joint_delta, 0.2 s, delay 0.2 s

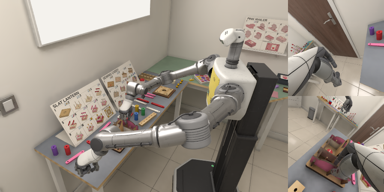R joints 55 27 -55 95 63 -62 0, 646 45 873, -2 2 -100, 37 93 1, 5, tips 16 35 135, 17 66 136, 7 47 77, -11 43 71. L joints 81 81 -98 72 -96 41 -137, 703 549 972, 1 0 -100, -90 -43 0, 6, tips 17 -34 123, 18 -67 124, 7 -47 80, -11 -43 71. Torso joints 727. Base. Camera 384 1064 1720, 12 -84 -52, -99 -16 2

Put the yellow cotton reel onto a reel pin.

R525511516523519471520499t500500500i500500500m500500503r500500500 L500500500500500500500499t500500500i500501500m500500500r500500500 B500500500
